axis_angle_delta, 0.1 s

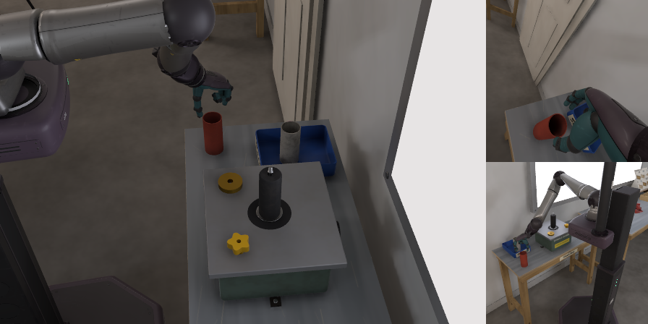R 472 264 150, 0 -1 -100, 84 54 0, 65, tips 15 7 124, 24 86 126, 6 86 125, -10 40 66, -21 39 59. Camera 338 -938 1098, 13 71 -69, 98 -19 -1

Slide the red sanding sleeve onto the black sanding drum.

position: 0.0 -0.4 -1.4; gripper: 6.5; thumb: 0.0 0.0 0.0; index: 0.0 0.0 0.0; middle: 0.0 0.1 0.0; ring: 0.0 0.0 0.0; little: 0.0 0.0 -0.1
